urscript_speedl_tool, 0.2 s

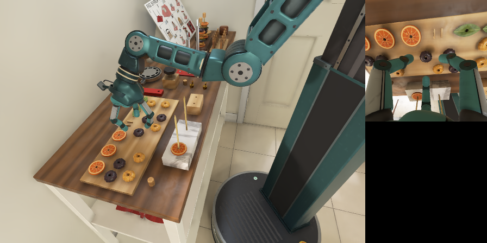R -182 444 482, 0 100 0, 79 1 61, 62, tips 0 -39 152, 34 20 152, -34 20 152. Base. Camera 1356, -5 69 73, 100 7 0

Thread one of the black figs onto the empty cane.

speedl(in_tool([0.000, -0.002, 0.015, 0.00, 0.00, 0.00]), a=5)
rq_move(150)
set_thumb([0.000, 0.009, 0.000])
set_index([-0.007, -0.004, 0.000])
set_middle([0.007, -0.006, 0.000])
set_base([0.000, 0.000, 0.00])
